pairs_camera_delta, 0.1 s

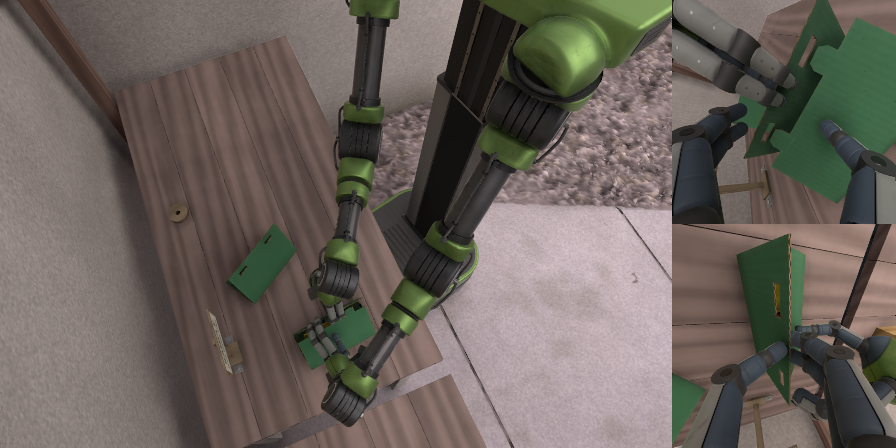R -15 228 1235, 8 68 73, 51 60 -62, 0, tips 0 -5 143, 12 8 147, -12 9 147. L -26 274 1228, -35 -62 70, 53 49 70, 80, tips 0 49 145, 12 -48 147, -12 -48 147. Base. Camera 2194, -3 -41 -91

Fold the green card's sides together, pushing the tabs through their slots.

R: position x=+5 y=+10 z=+3 rotation rx=+1.4 ry=-0.9 rz=-0.2 thumb thumb_x=+0 thumb_y=+3 thumb_z=+0 index index_x=+0 index_y=-13 index_z=-6 middle middle_x=+0 middle_y=-12 middle_z=-6 | L: position x=+1 y=+1 z=-2 rotation rx=+0.1 ry=+0.0 rz=+0.0 grip=+1 thumb thumb_x=+0 thumb_y=+1 thumb_z=+0 index index_x=+0 index_y=+0 index_z=+0 middle middle_x=+0 middle_y=+0 middle_z=+0 | base forward=+0 left=+0 turn_left=+0.0
